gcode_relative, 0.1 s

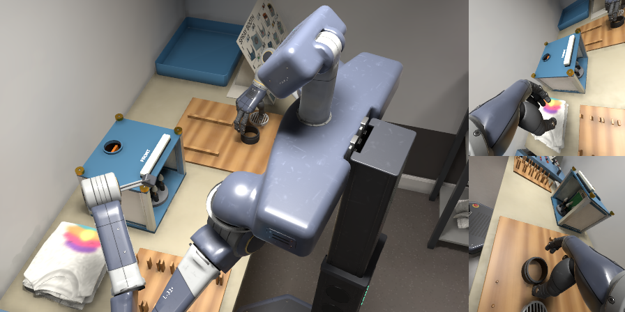R 387 -437 881, 0 0 -100, 31 95 0, 84, tips 15 -2 124, 23 96 125, 7 96 125, -10 41 66, -21 39 60. L 433 207 1084, 0 0 -100, -78 63 0, 34, tips 15 -22 124, 21 -71 125, 4 -71 125, -12 -72 121, -27 -73 109. Base. Camera -188 720 2055, 34 -61 -72, -87 -48 0

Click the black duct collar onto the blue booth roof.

T1 G91 G1 X-0.1 Y-0.7 Z-3.6 A0.0 B0.0 C0.0 S83.5
